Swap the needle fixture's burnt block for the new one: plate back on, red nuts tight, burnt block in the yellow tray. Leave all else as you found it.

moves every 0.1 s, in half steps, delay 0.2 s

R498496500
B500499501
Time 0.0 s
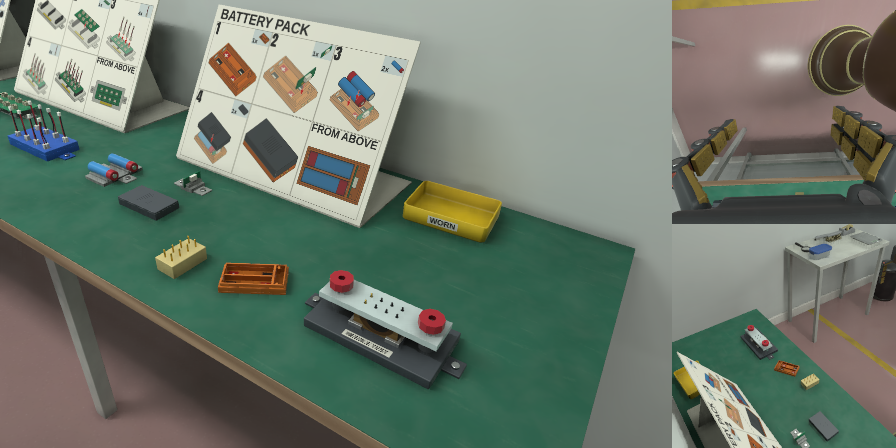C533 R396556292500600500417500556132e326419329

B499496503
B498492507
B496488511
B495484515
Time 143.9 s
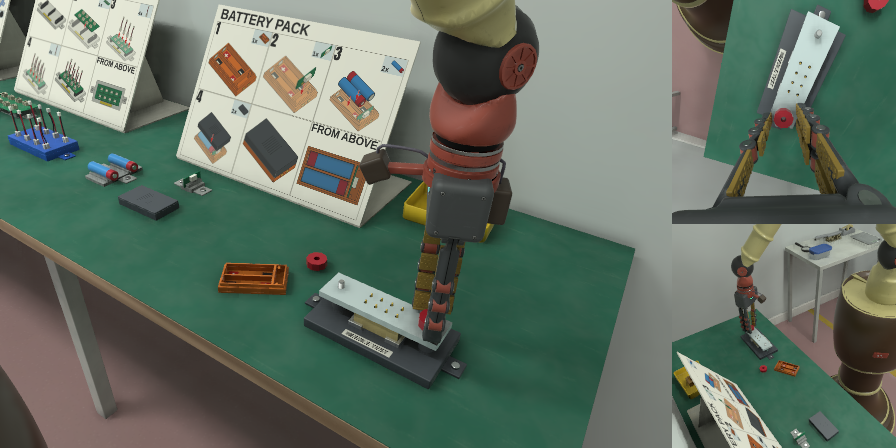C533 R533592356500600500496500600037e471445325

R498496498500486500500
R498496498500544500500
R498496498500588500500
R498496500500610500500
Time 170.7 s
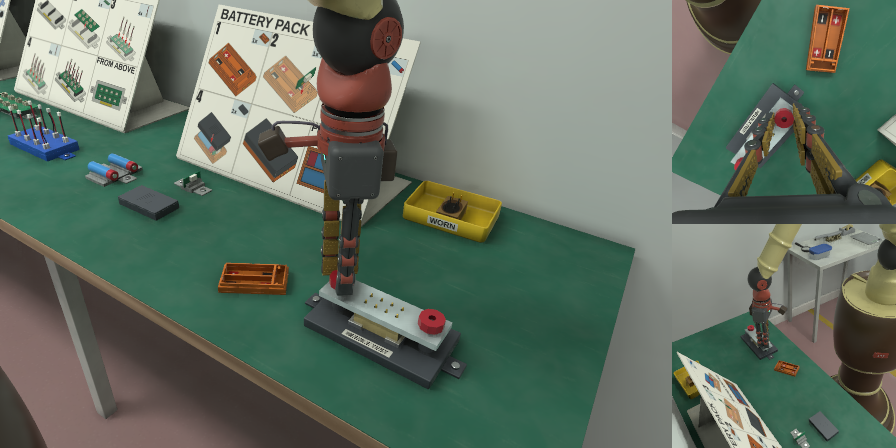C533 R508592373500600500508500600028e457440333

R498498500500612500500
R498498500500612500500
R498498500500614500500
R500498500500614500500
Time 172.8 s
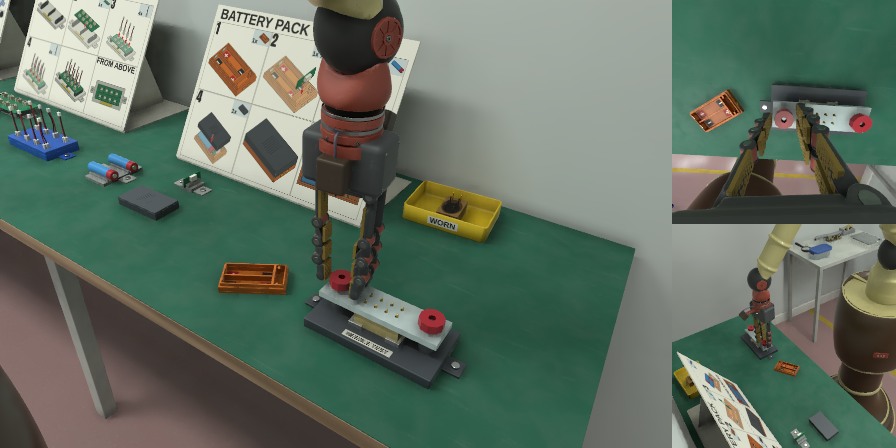C533 R508592373500600500596500474037e457440333

R500496498500386500500
R500496498500386500500
R498498496500386500500
R498498498502386500500
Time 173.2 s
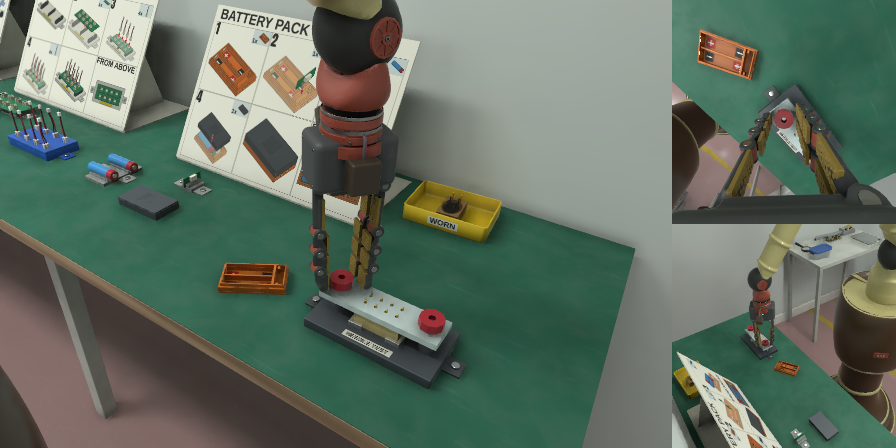C533 R508592373500600500584500554037e457440333

R500496498502388500500
R500496498500388500500
R500496496500386500500
R498496498500386500500
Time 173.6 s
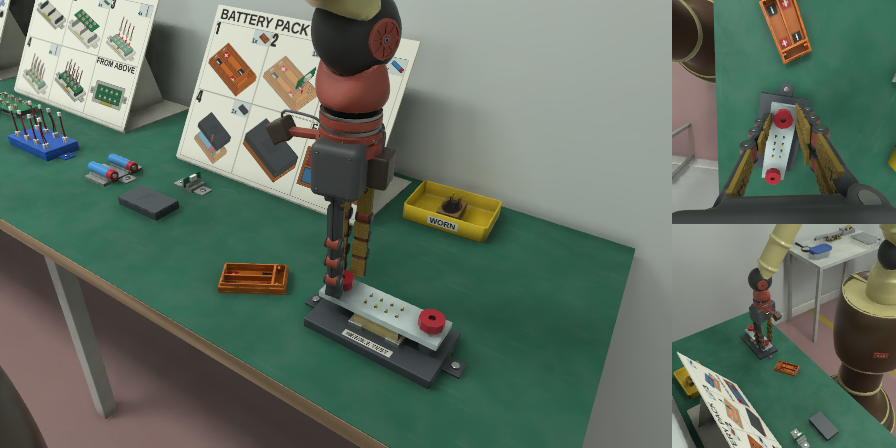C533 R508592373500600500517500599037e457440333

R498496498500386500500
R498498498500386500500
R500498498500386500500
R500496496500388500500
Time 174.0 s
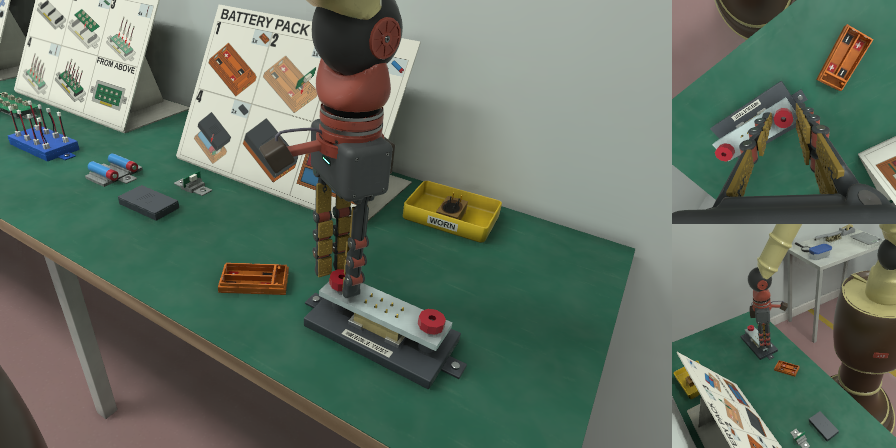C533 R508592373500600500438500578037e457440333

R500496496500388500500
R498496498500386500500
R498496498500386500500
R498496498502386500500
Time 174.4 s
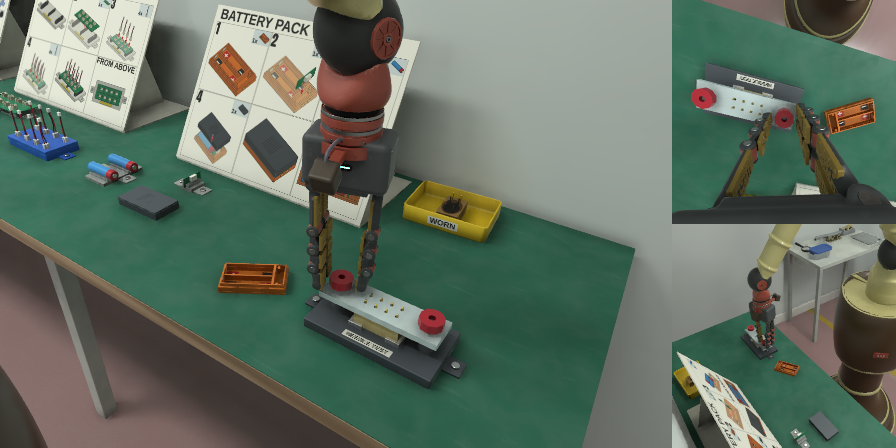C533 R508592373500600500400500507037e457440333

R498498498502386500500
R500498498500386500500
R500496498500388500500
R498496498500388500500
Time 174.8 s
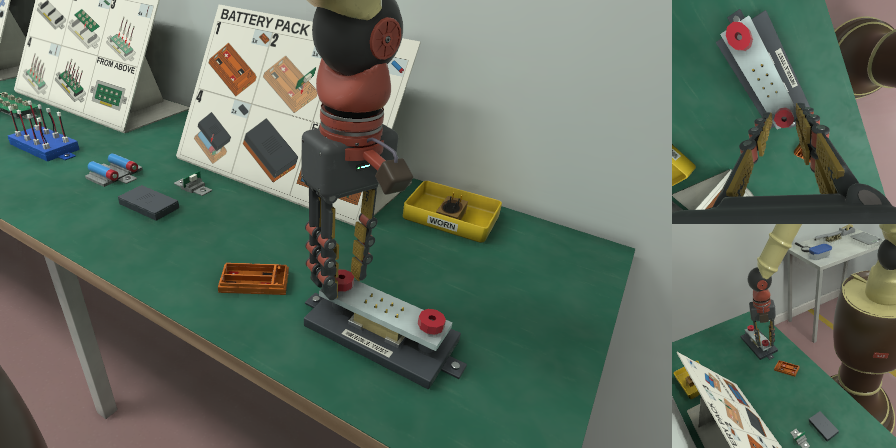C533 R508592373500600500428500430037e458440333

R498496496500386500487
R498496498502386500500
R500496498502394500500
R500498496500434500500
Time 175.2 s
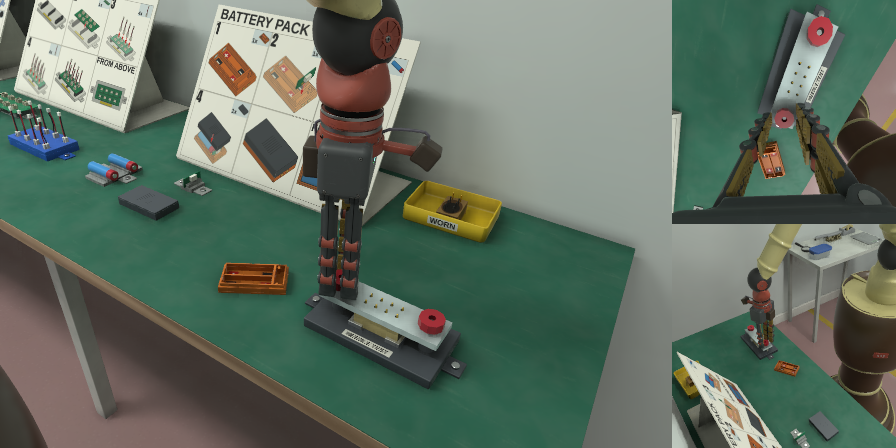C533 R508592373500600500503500400037e457440333

R498498498500486500500
R498498498500546500500
R498498498500590500500
R498498498500610500495
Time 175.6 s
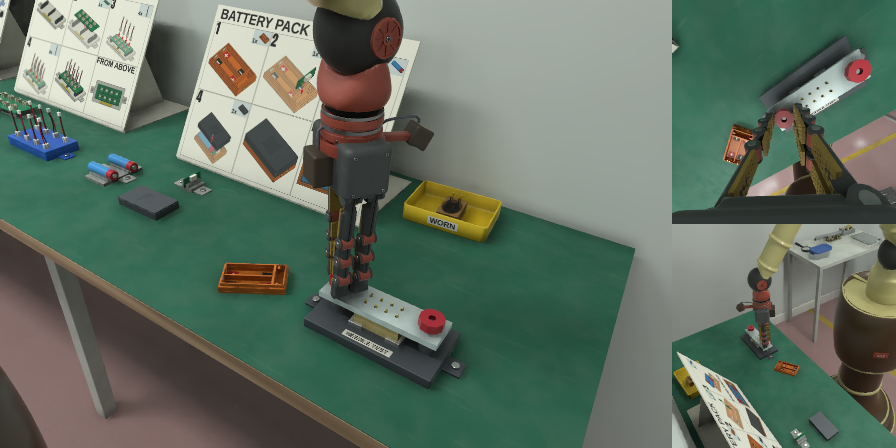C533 R508592373500600500536500407028e457440333

R498498498500614500500
R498498498500614500500
R498498498500612500500
R498498498500612500500
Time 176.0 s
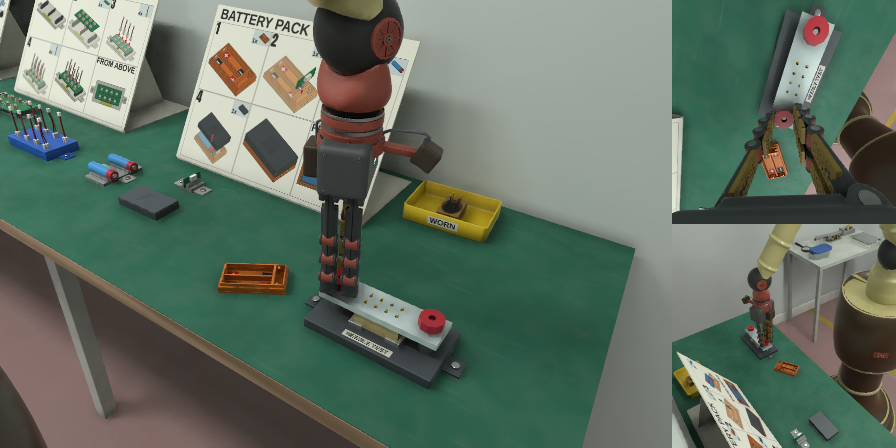C533 R508592373500600500459500409028e458440333

R498498498500614500500
R498498500500614500500
R498498500500612500500
R498498500500612500500
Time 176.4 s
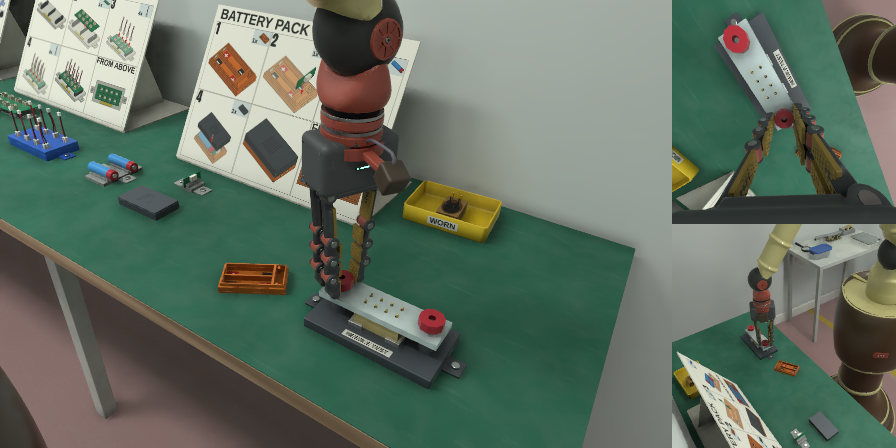C533 R508592372500600500405500469028e457440333

R498498500500614500500
R498498500500614500500
R498498500500612500500
R500498500500612500500
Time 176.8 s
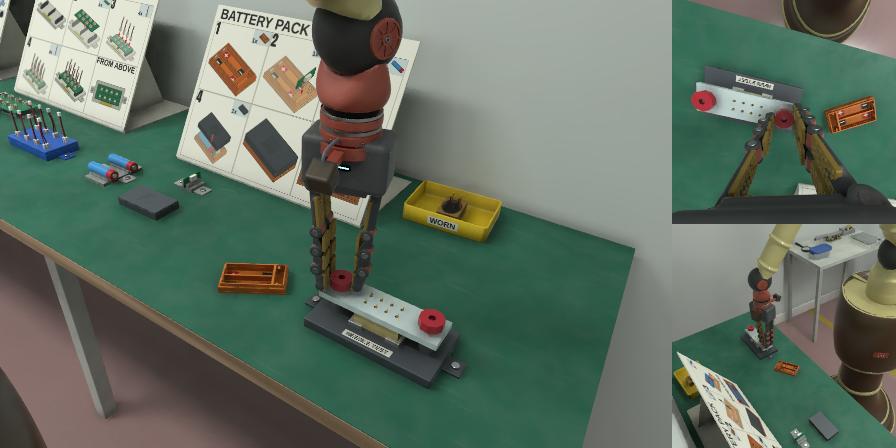C533 R508592372500600500413500550028e458440333

R500498500500614498500
R500498500500614498500
R500498500500612498500
R500498500500612500500
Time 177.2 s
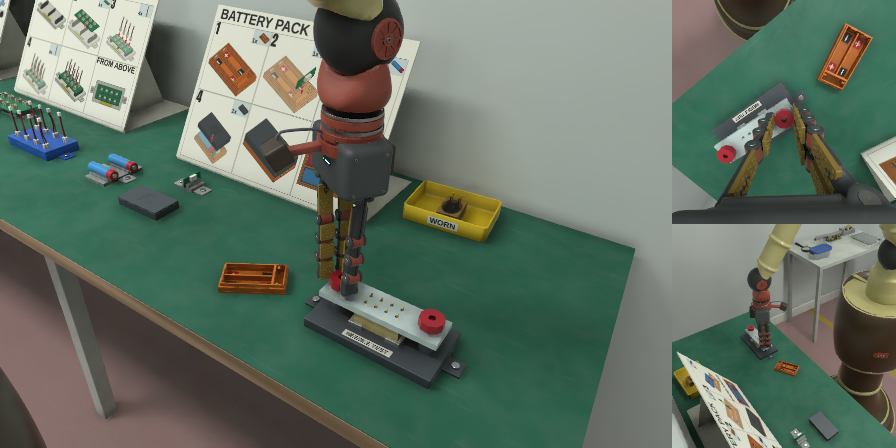C533 R508592373500600500478500598028e458440334

R500498498500614498500
R500498498500614498500
R500498498500612500500
R500498498502612500500
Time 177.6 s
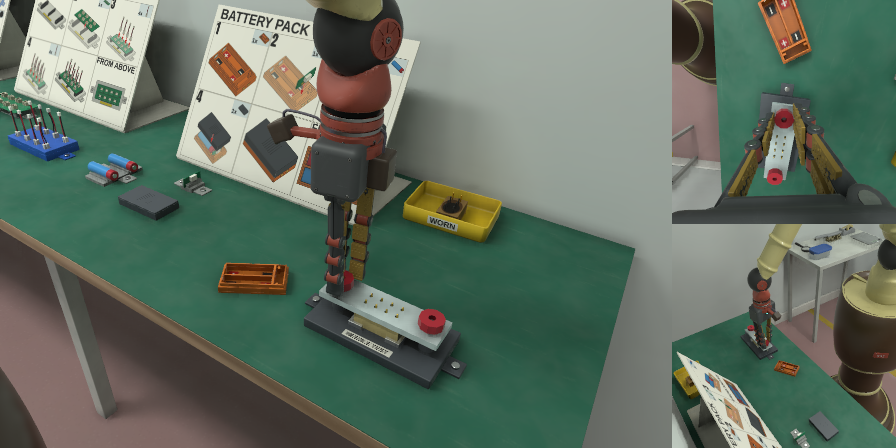C533 R508592373500600500557500582028e457440334

R500498498500614498500
R500498498500614498500
R500498498500612498500
R500498498500612500500
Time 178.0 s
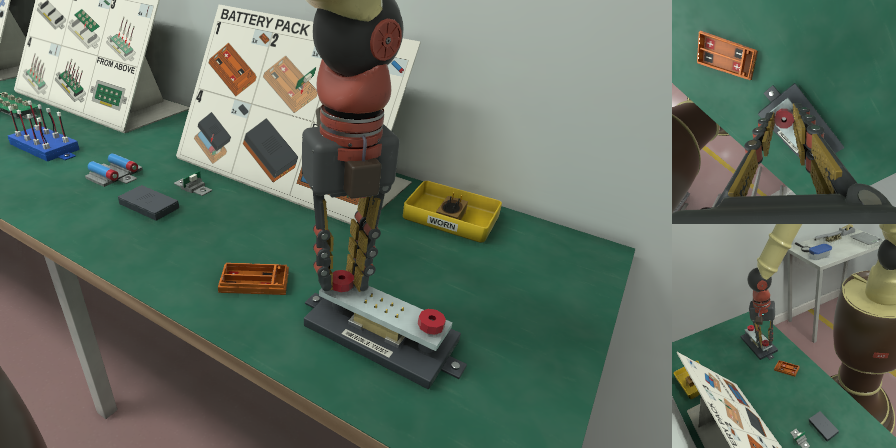C533 R508592373500600500599500513028e458441333

R500498498500606498510
R498498498500570498509
R498496498500528500500
R498496498500506500500
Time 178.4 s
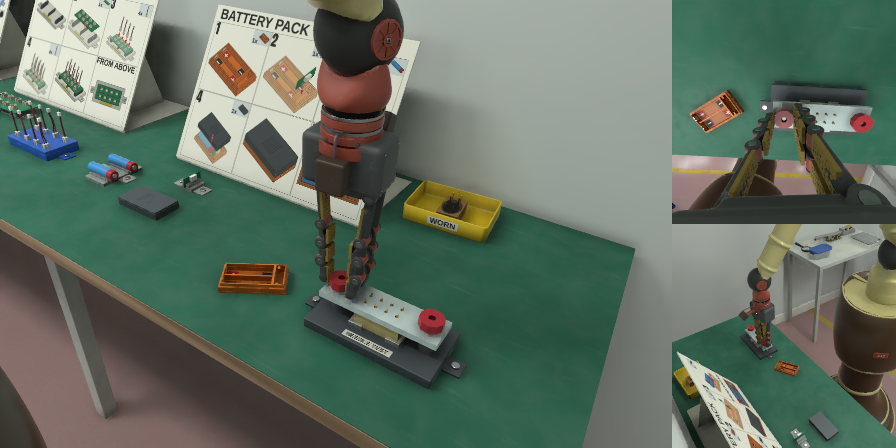C533 R508592373500600500580500440028e458441333

hold
hold
hold
hold
